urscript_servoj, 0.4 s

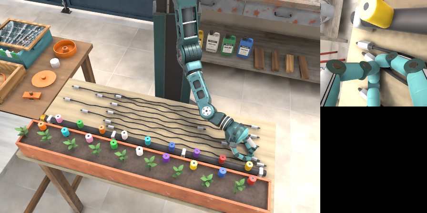R joints -18 18 52 119 -36 55, 578 284 18, 50 58 -65, -42 -49 -76, 0, tips 0 1 143, 10 6 150, -10 6 150. Torso joints 715. Base. Camera 1106 -78 982, -63 0 -78, 0 100 0
servoj([-0.3172, 0.3122, 0.9091, 2.0777, -0.6340, 0.9621])
rq_move(255)
set_thumb([0.000, 0.001, 0.143])
set_index([0.010, 0.006, 0.150])
set_middle([-0.010, 0.006, 0.150])
set_torso([0.715])
set_base([0.000, 0.000, 0.0000])

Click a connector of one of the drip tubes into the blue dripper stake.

servoj([-0.3175, 0.3071, 0.9273, 2.0611, -0.6266, 0.9830])
rq_move(183)
set_thumb([0.000, 0.019, 0.128])
set_index([-0.030, -0.017, 0.108])
set_middle([0.030, -0.017, 0.108])
set_base([0.000, 0.000, -0.0005])
